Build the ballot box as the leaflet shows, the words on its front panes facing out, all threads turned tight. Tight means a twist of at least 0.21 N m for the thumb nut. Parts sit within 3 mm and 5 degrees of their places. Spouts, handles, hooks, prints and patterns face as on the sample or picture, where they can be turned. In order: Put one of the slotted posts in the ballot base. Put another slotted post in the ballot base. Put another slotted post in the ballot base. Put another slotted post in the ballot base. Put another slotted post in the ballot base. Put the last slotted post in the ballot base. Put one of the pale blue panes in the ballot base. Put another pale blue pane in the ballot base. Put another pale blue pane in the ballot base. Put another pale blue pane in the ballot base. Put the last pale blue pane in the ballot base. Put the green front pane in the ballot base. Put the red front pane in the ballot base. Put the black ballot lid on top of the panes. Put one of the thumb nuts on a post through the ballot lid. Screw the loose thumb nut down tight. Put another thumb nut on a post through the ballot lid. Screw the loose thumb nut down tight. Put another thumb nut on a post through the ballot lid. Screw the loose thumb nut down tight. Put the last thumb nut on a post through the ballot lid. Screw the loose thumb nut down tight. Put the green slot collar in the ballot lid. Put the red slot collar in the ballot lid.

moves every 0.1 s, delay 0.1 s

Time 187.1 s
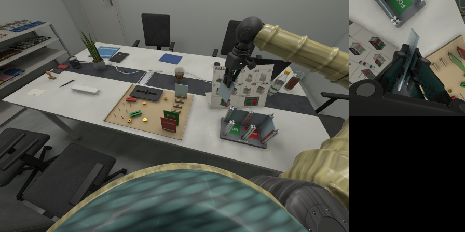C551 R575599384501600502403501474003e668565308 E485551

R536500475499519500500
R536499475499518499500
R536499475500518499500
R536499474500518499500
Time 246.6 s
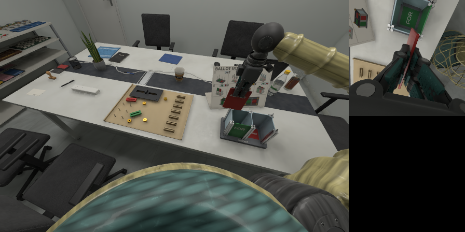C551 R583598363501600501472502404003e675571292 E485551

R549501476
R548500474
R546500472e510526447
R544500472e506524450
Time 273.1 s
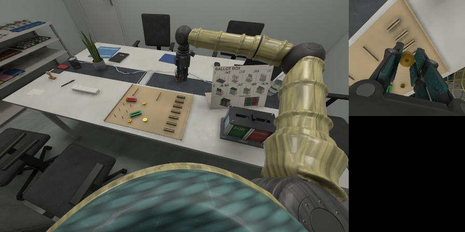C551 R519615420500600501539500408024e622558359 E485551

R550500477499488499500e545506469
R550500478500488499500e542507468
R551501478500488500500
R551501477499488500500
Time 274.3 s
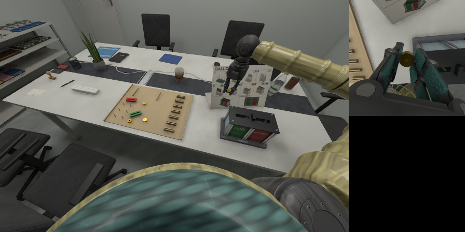C551 R585615390500600501582500442024e670570306 E485551

R550499478500488499500
R549499478500488500500
R549500478500488500500
R549499478500488500500
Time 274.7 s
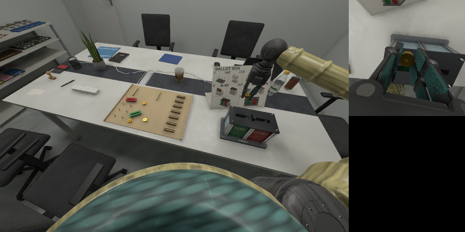C551 R607615380500600502591501459024e678575284 E485551

R548499478500488499500
R548499478500488499500
R548499479500490499500
R545500480499493499500
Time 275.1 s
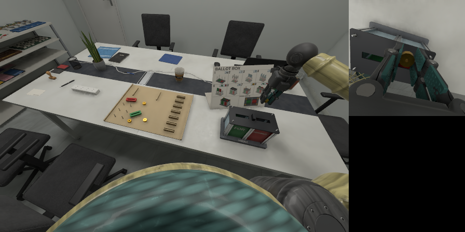C551 R629615370500600502597500475024e681581264 E485551

R536504484499496500500
R525509489
R514511493500500499500
R504511497
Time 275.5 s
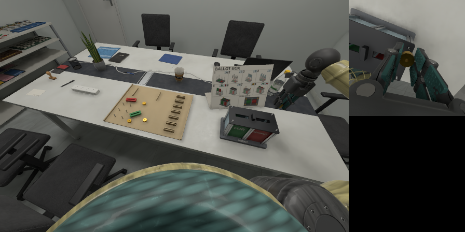C551 R641619364500600501598500479024e681585253 E485551

R498506499
hold
R497498499
hold
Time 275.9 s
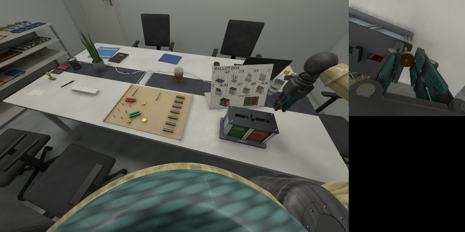C551 R640621364500600501598500479024e679585252 E485551

hold
hold
R496499500
R495499499
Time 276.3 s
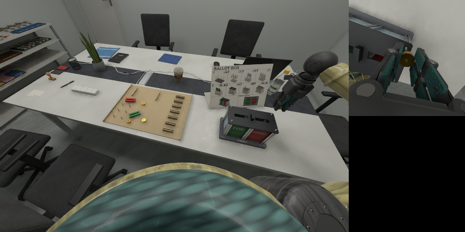C551 R639621364500600501598500478024e679585253 E485551

hold
hold
hold
R500502500
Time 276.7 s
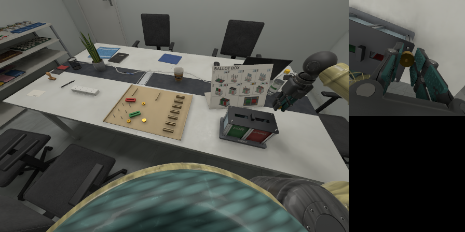C551 R639620364501600501598500479024e680585253 E485551

R501506501
R501510501
R502516500
R503521500
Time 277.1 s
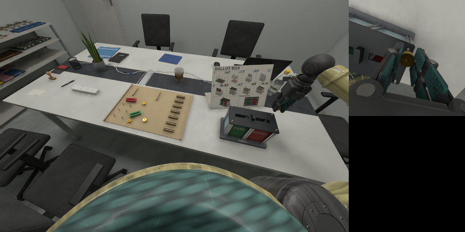C551 R640624364501600501598500479024e681585253 E485551

R502519500
R501514500
R501511500
R501508500
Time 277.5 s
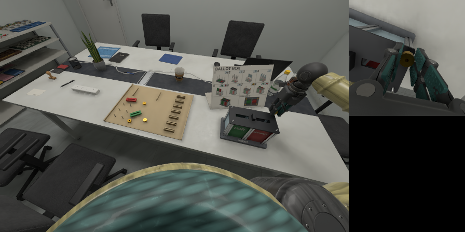C551 R642631365501600501598500479024e682585252 E485551

R500504500
hold
hold
R499501500
R499503500
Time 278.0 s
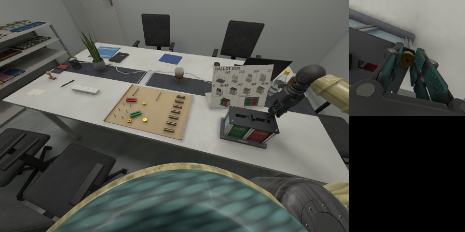C551 R642633365500600501598500479024e682585251 E485551

R499503500
R499503500500502500500
R499503500500513500500
R499503500500525500500
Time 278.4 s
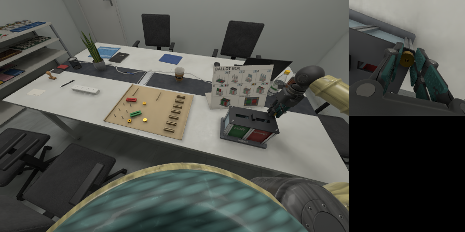C551 R642634365501600501597500475024e682585252 E485551

R500503500500537501500
R499503500500547500500
R499503500500551500500
R499503500500551501500
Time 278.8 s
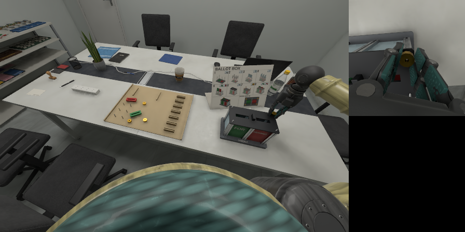C551 R642634365501600501566500425024e682585252 E485551

R499503500500551500500
R499503500500551500500
R499503500500552501500
R499503500500552500500
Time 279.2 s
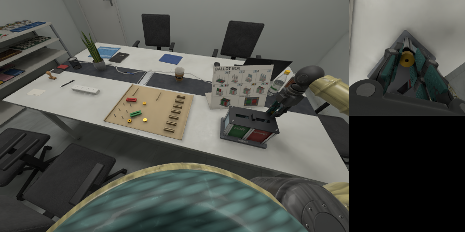C551 R642634365501600501496501400024e682585252 E485551

R499503500500552500500
R499503500501551500500
R499503500501551500500
R500503500500551501500
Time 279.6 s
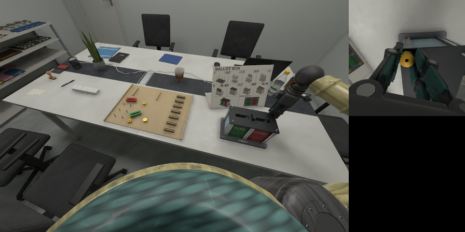C551 R642634365501600501427501432024e682585252 E485551

R500503500500552501500
R499503500500552500500
R499503500500552500500
R499503500500551500500
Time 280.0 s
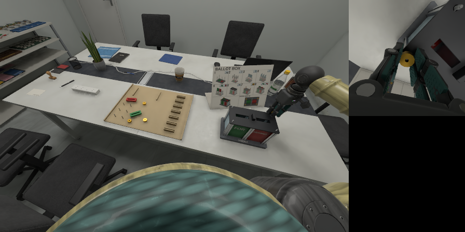C551 R642634365501600501400501502024e682586252 E485551

R500503500500551500500
R500503500501552500500
R500503500500551500500
R500503500500551500500
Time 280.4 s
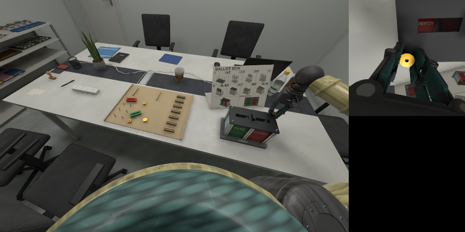C551 R642634365501600501430500571024e682586252 E485551

R499503500500552500500
R499503500500552500500
R500503500501552500500
R500503500501551500500
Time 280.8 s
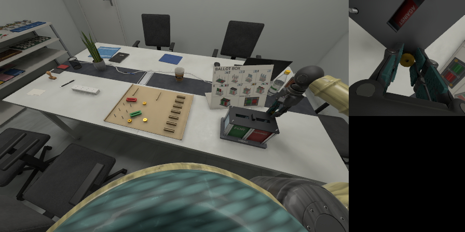C551 R642634365501600500500500600024e682586252 E485551

R500503500500550500500
R500503500500544500500
R499503500501535500500
R499503500501522500500
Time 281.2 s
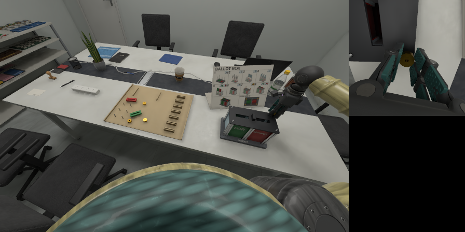C551 R642634365501600500563499578024e682586252 E485551

hold
hold
R500500500500500500500
hold
hold
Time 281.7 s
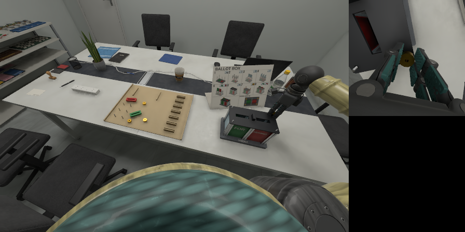C551 R642634365501600501572499569024e682586252 E485551

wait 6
R500501500500501500514
R500502500500500500500
R500503500500489500500
R499501500500475500500
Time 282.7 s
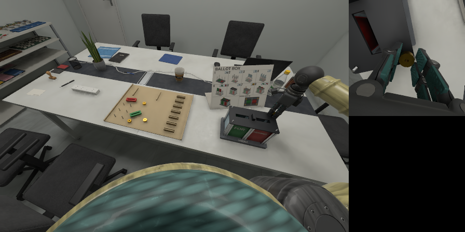C551 R642634365501600501571499570039e682586252 E485551

R499499499500461500500
R498498499500452500500
R498498499500449500500
R498499500500448500500
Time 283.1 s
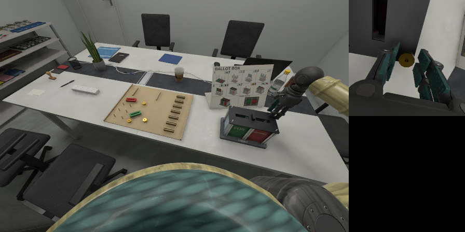C551 R641635364500600501518499598039e681586251 E485551

R498499500500448500500
R498499499500448499500
R498499499500448499500
R498499499500449500500
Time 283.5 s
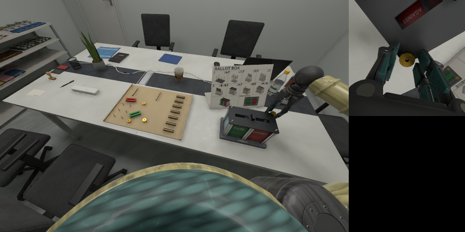C551 R640635364501600501442500582039e680585251 E485551

R498499500500449500500
R499499500500450500500
R499499500500450500500
R499500499500451500500
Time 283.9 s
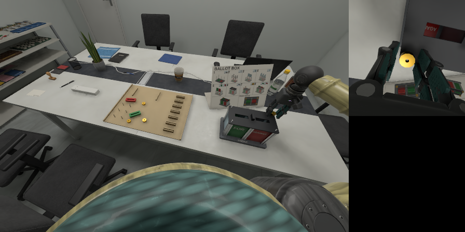C551 R640634364500600501402500518039e680585251 E485551

R499500499500452499500
R499500500500451499500
R499500500500450500500
R500500500500450500500
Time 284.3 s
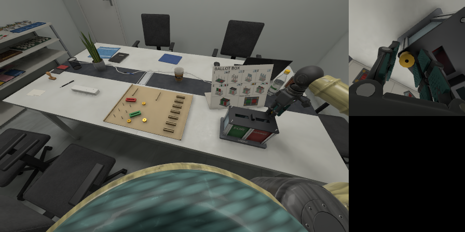C551 R640634364501600501415501447039e681585251 E485551

R500500500500451500500
R500500500500451500500
R500500500500451500500
R500500500500451500500
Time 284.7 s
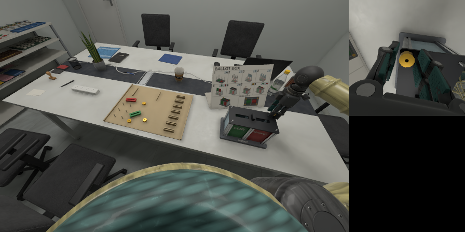C551 R641634364500600501475501403039e681584251 E485551

R500499500500451500500
R499499500500451500500
R499500499500451500500
R499500499500451500500
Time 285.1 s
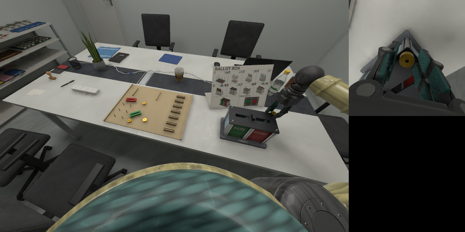C551 R641634364500600501547500412039e682584251 E485551

R499499500500451500500
R499499500501451500500
R499499500501453500500
R499499499500460499500
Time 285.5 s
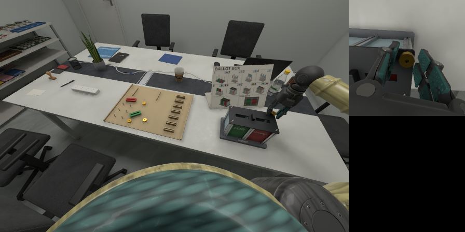C551 R641634364500600501594501467039e681583251 E485551

R499499499500471499462
R499499500500485500500
hold
R499499500500502500500
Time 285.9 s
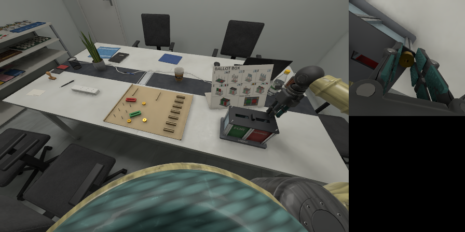C551 R641634364500600501600500503025e681583251 E485551

R499499500500505500500
R499499500500513500500
R499499500500524500500
R499499500500536500500
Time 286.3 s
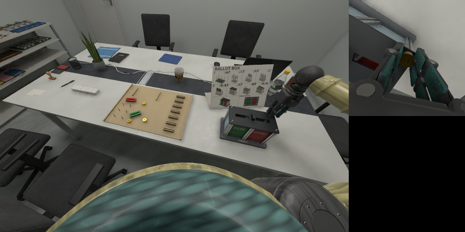C551 R641634364500600501599500488024e681583251 E485551

R499499500500546500500
R499499500500550500500
R499499500500551500500
R499499500500552500500
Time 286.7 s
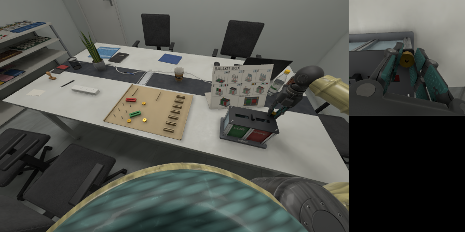C551 R641634364500600501569500427024e681584251 E485551

R499499500500552500500
R499499500500552500500
R499499500500551500500
R499499500500551500500
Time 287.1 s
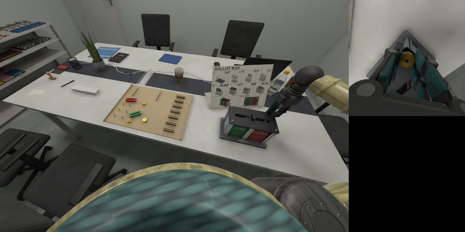C551 R641634364500600501497501400024e681584251 E485551

R499499500500551500500
R499499500500552500500
R499499500500552500500
R499499500500551500500
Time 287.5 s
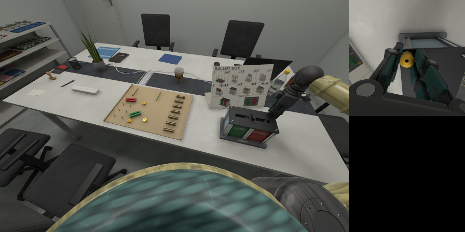C551 R641634364501600501427501431024e681584251 E485551

R499499500500551500500
R499499500501551500500
R499499500501551500500
R500499500500552500500
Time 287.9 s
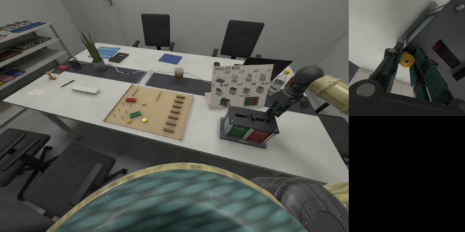C551 R641634364501600501400501502024e681584251 E485551

R500499500500551500500
R500499500500551500500e500506498
R500499500500552500500
R500499500500552500500
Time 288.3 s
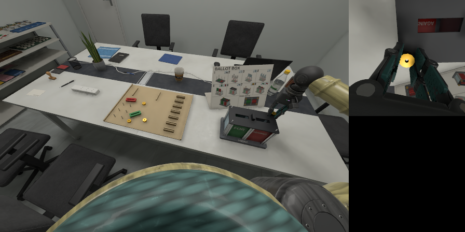C551 R641634364501600500430500572024e681586252 E485551

R500499500501551500500
R500499500501551500500
R500499500500552500500
R500499500500551500500
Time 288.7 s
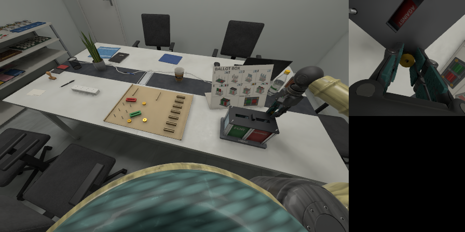C551 R641634364500600500501500600024e681586252 E485551

R500499500501549500500
R500499500501541500500
R500499500500530500500
R500499500500516500500
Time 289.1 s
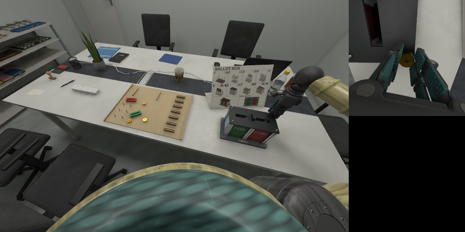C551 R642634364500600501562499578024e682586252 E485551

hold
hold
R499499500500500500514
hold
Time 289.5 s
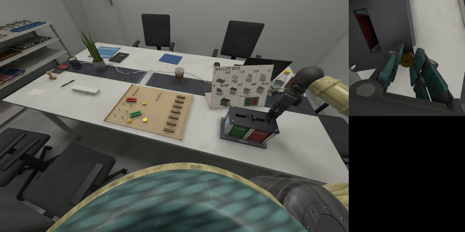C551 R642634365500600500569500572024e682586252 E485551

R499499500500499500500
R499499499500488500500
R499499499500474499500
R499499499501462499500
